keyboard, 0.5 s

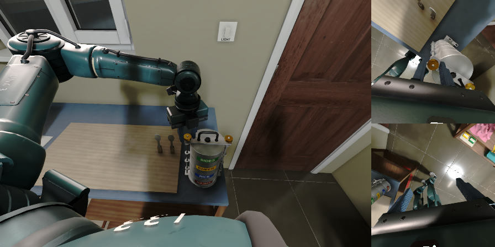R 449 235 0, -1 100 0, 62 1 -78, 110. L 6 367 333, 0 100 0, 93 -1 36, 31. Base. Head 23 43. Camera 614, 0 68 73, 100 0 0

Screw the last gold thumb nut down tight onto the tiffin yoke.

L> q50
